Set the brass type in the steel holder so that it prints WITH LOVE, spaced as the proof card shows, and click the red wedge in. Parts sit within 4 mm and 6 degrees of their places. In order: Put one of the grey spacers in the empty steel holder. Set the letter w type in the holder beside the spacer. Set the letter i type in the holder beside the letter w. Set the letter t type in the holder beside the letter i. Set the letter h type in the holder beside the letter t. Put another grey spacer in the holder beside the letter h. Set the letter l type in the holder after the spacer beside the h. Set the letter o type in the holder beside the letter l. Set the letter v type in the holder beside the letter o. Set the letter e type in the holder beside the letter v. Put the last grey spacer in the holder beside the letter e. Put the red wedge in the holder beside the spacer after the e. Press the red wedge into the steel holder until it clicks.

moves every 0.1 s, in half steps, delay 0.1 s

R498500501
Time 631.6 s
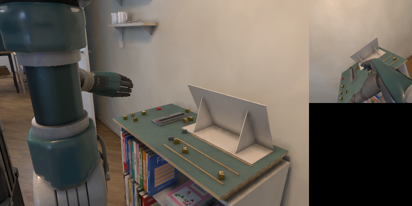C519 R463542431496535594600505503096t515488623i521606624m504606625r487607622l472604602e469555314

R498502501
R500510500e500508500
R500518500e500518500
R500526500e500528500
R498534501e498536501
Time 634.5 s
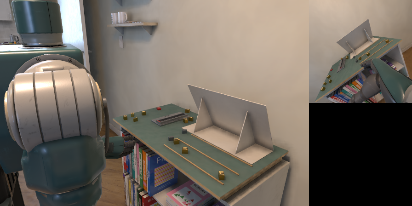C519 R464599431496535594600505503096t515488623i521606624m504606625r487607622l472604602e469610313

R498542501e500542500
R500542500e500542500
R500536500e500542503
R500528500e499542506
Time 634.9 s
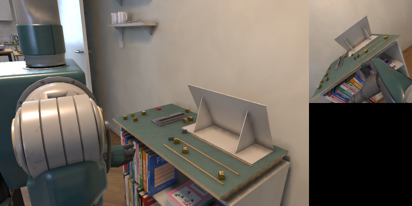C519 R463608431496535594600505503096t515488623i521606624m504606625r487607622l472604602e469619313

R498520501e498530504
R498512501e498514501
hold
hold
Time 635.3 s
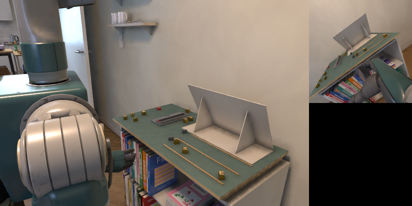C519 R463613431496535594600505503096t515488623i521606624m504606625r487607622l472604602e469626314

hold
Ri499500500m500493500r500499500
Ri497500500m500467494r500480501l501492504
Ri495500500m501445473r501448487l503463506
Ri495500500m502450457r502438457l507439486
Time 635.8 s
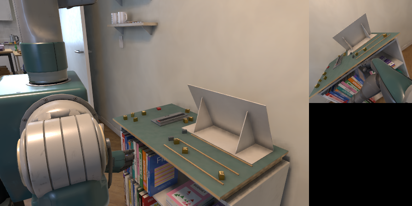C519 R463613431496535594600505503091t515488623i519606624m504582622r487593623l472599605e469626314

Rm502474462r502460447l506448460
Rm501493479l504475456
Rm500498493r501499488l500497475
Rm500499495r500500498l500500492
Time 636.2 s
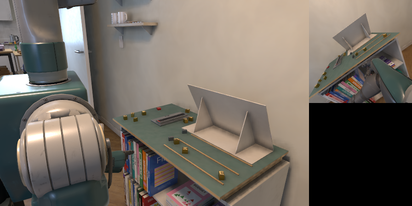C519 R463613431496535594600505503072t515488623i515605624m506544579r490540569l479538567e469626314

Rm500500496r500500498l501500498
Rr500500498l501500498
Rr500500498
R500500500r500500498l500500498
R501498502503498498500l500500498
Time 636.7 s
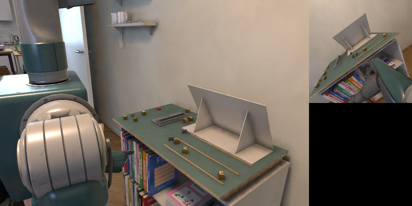C519 R463613431496535594600505503072t515488623i515605624m506544574r490540567l479539562e469626314

R504492505508496497500
R508488507509496496500
R510484507512494493500e536498501
R512480509516490491500e547496500
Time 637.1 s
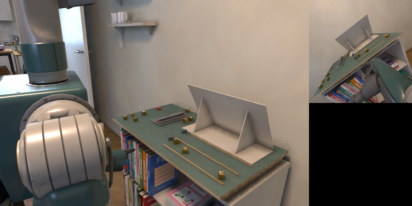C519 R465611432494530595600502505072t515488623i515605624m506544574r490540566l479539560e471626314

R512476509520486490500e553494498
R509472508522484489500e558492497
R509472508522482489500e563490498
R510470507523478488500e570484497
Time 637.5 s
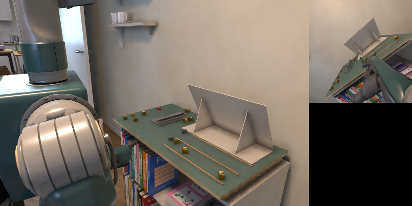C519 R467605434486517598599493515072t515488623i515605624m506544574r490540566l479539560e483624313

R509468506522474486500e578480494
R507468502522470486500e584472495
R506472498521466484500e588466491
R505476494518462484500e592458489
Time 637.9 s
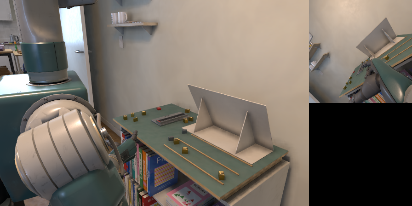C519 R468598434468503595592479532072t515488623i515605624m506544574r490540566l479539560e499620312

R504480489512460483500e592450489
R506486485507458482500e593442488
R510492480500458483500e594432485
R514498475494458482500e588424481
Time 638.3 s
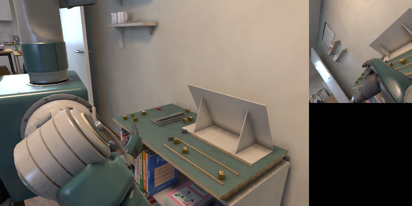C519 R469594431441502581576465555072t515488623i515605624m506544574r490540566l479539560e518610310

R520504470487458480500e583416478
R529512466479460478500e578408474
R541516462473464478500e571402472
R553518458466470478500e562396466
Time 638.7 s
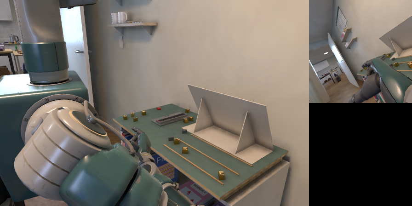C519 R473596423422520559550464579072t515488623i515605624m506544574r490540566l479539560e536592305

R565516454460478477500e554394462
R577514450458484477500e540394457
R588510447453492478500e529394456
R598504444449502476500e518396451
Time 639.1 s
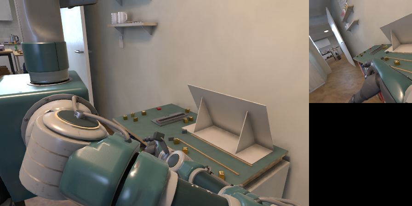C519 R489601412420547537533483593072t515488623i515605624m506544574r490540566l479539560e547570297

R604496439451510474500
R610486437452518476500
R614476432452526476500
R614466429455534476500
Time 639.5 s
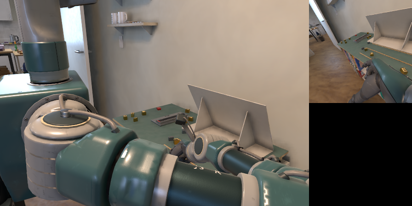C519 R513601397432570523542511590072t515488623i515605624m506544574r490540566l479539560e549548286

R615456426460540477500e475420444
R610446423466544478500e469426448
R601438422470548477500e464438445
R592434419474552479500e462452449
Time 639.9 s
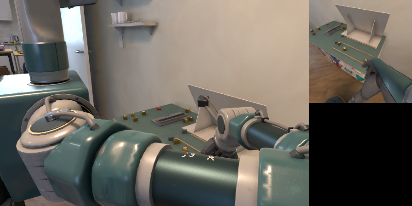C519 R538592380452585519570525567072t515488623i515605624m506544574r490540566l479539560e544531274

R586430418480554480500e460462450
R576428418484552482500e460470453
R564428419490552483500e459478456
R554430422492552483500e460484457
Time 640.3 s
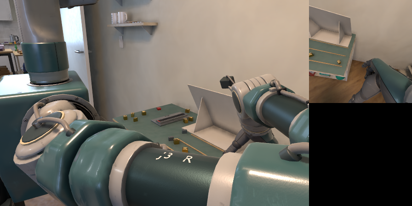C519 R558577363472593522593520531072t515488623i515605624m506544574r490540566l479539560e535523262

R545434424495550484500e463492460
R538436427498546487500e466498465
R530442433500542487500e469500468
R523448438502540489500e471502472
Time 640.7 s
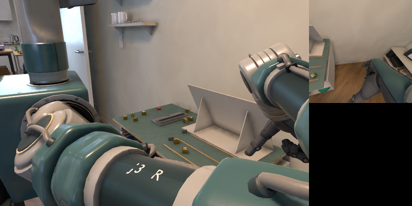C519 R568563346492596527599510495072t515488623i515605624m506544574r490540566l479539560e527521254

R516454445503536490500e475502476
R511458452503532490500e478502481
R506466458503526490500
R504472465504522492500
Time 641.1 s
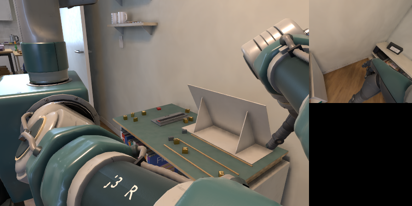C519 R573553334507595530595503470072t515488623i515605624m506544574r490540566l479539560e521521249

R502478473504518495500
R501482482502514496500
R499488488500508497500
R498494494
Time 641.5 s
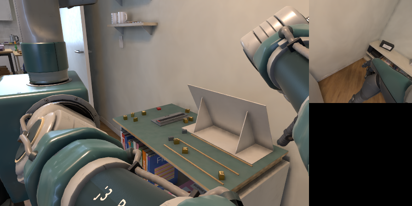C519 R574549328514594531591500458072t515488623i515605624m506544574r490540566l479539560e519522247

hold
hold
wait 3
R495498504
hold
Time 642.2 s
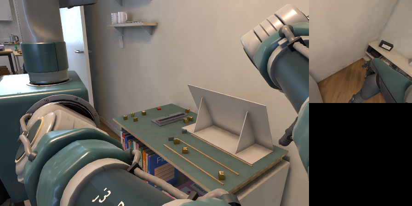C519 R574549328515594531591500458072t515488623i515605624m506544574r490540566l479539560e519523246

hold
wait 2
Rt500505502i500489502
Rt500511502i500483502
Rt500511501i500485501
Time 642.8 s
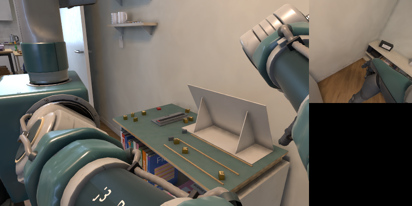C519 R574548328515594531591500458066t515491624i515599625m506544574r490540566l479539560e519523246

Rt500512500i500489500
Rt500509500i500489500
Rt500511500i500489500
Rt500511500i500496500
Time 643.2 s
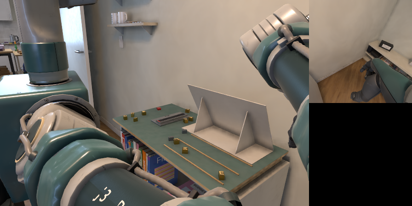C519 R574548328515594531591500458043t515505625i515581626m506544574r490540566l479539560e519523246

Rt500510500i500496500
Rt500499500i500496500
Rt500502500i501491499m500500498r500501499l500500498
Rt500502500i500499500m501500500r500501500l500500499
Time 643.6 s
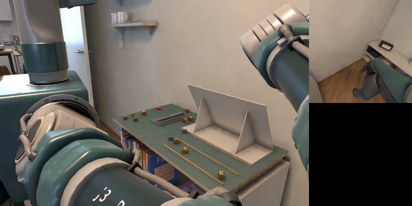C519 R574548328515594531591500458032t515513625i515575626m506544574r490540566l479539560e519523246

Rt500504500i500502500m500500501
Rt500503499m500500501r500500501l500500501
Rt500502500
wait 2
B500502500
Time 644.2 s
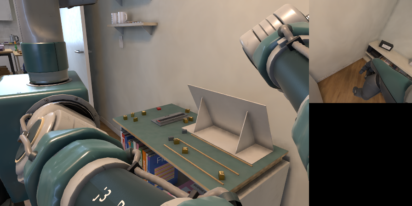C519 R574548328515594531591500458027t515517625i515576625m506544574r490541566l478539560e519523246

B501507501
B502514503
B504522504
B505530505
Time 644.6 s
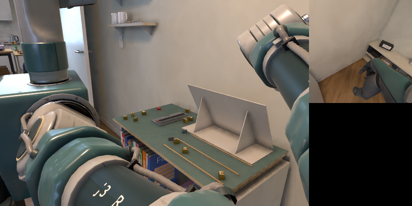C519 R573548331514594531591500458027t515518625i515576625m506544574r490541566l478539560e518522249

B506538506
B506544508
R496498501 B507550509
B508555510
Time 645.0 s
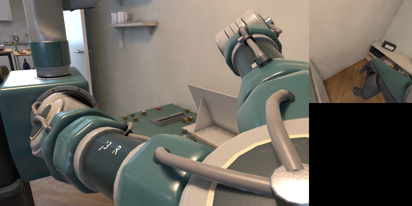C519 R569548349514594531592500460027t515518625i515576625m506544574r490541566l478539560e516522266

B508559510
B509563511
B509567512
B510570512
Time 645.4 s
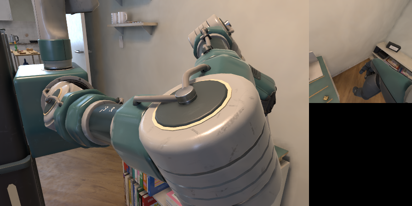C519 R561548377513594532593500463027t515518625i515576625m506544574r490541566l478539560e511522292

B510571512
B510572512
B510572513
B510571513
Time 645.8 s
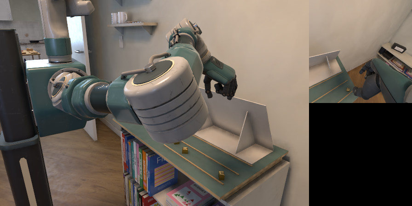C519 R551548410512594532594500466027t515518625i515576625m506544574r490541566l478539560e503523324

B510569512
B510567512
B509563511
B509559511
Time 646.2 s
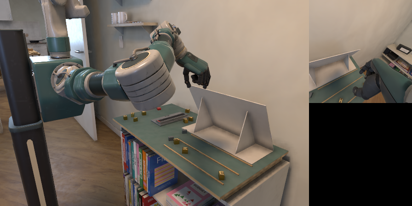C519 R539548443511594532595500470027t515518625i515576625m506544574r490541566l478539560e495523355

B508555509
B507550508
B506543508
B505536507
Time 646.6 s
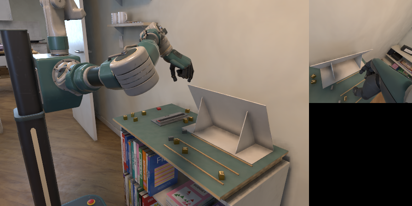C519 R529548470510594533596500472027t515518625i515576625m506544574r490541566l478539560e487523380

B504529505
B503523503
B502515503
B501507502
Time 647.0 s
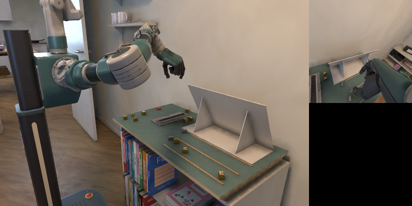C519 R523548484509594533597500474027t515518625i515576625m506544574r490541566l478539560e483523394

hold
R497500499
hold
R496498504500500500500
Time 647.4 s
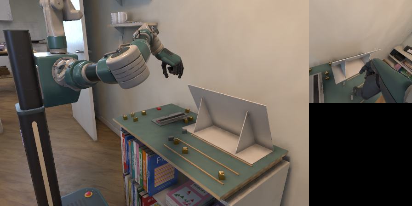C519 R523549485509594533597500474027t515518625i515576625m506544574r490541566l478539560e482523396

hold
hold
hold
R512500505500504500500
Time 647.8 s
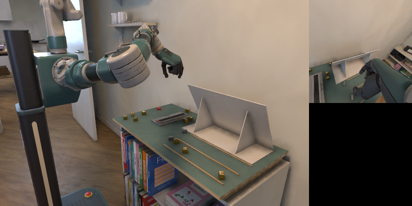C519 R523548486509594533597500474027t515518625i515576625m506544574r490541566l478539560e483523396

R529502512500508500500
R552506523500514500500
R569508530500522500500
R582512534500532500500
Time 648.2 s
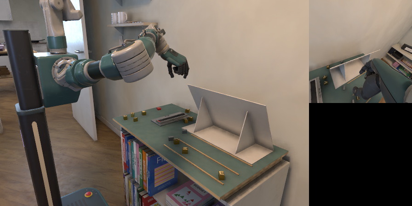C519 R531549489511594532594500467027t515518625i515576625m506544574r490541566l478539560e485520400

R588512536499538498500e536460576
R588510536499540498500e534460584
R586508537501542497500e533468591
R588510536502542499500e532480598
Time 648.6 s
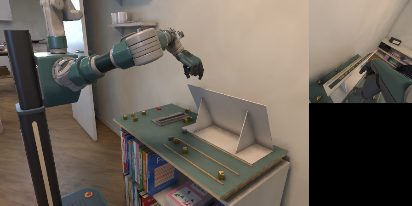C519 R551552497519594528582500442027t515518625i515576625m506544574r490541566l478539560e493511416

R590510535500540500500e529488602
R584510534499534498500e526498599
R576508531501528497500e520506593
R556506523501518497500
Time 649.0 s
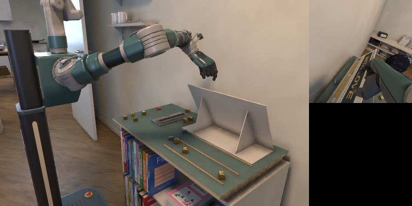C519 R570555504526594521563500423027t515518625i515576625m506544574r490541566l478539560e499508438

R537502515499510498500
R516498505
R503498501502502499500
hold
